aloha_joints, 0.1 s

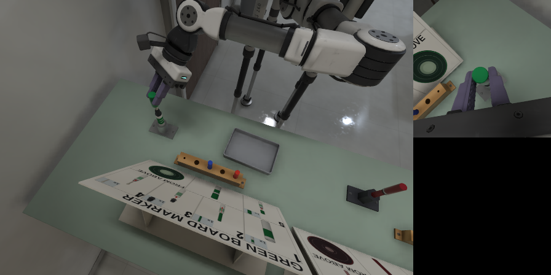R joints -41 103 82 122 -70 -71 114, 740 -203 179, 59 -24 -77, -38 -92 0, 20. Torso joints 628. Camera 974 95 644, -39 -22 -89, -52 86 2
[-0.716, 1.802, 1.434, 2.137, -1.216, -1.238, 1.987, 0.18, 0.628]

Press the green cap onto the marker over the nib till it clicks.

[-0.713, 1.786, 1.458, 2.146, -1.185, -1.231, 1.973, 0.00, 0.628]
